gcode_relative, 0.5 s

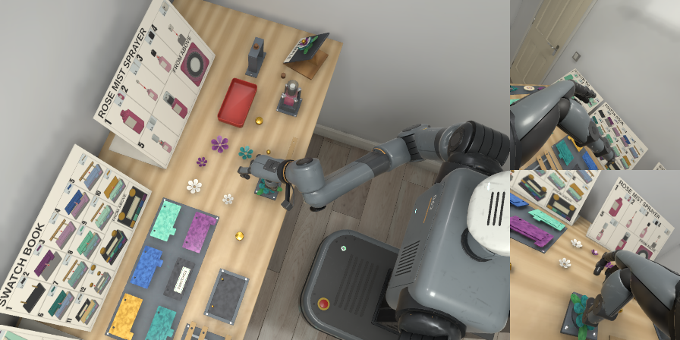R 516 -76 57, 12 6 -99, 99 -13 11, 29, tips 17 15 109, 27 77 111, 6 44 74, -13 40 66. L 396 397 406, 85 -48 -20, -50 -87 -2, 96, tips 17 13 122, 29 -106 123, 6 -107 125, -18 -107 121. Camera 383 289 1346, 11 -29 -95, -92 -39 1

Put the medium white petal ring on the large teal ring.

T1 G91 G1 X93.5 Y41.1 Z4.9 A1.0 B-5.8 C4.0 S25.1
T1 M100 (thumb) 0.4 1.8 -0.5
T1 M100 (index) -0.2 -0.5 -0.7
T1 M100 (middle) 0.0 -0.1 -0.1
T1 M100 (ring) 0.0 -1.0 -1.1
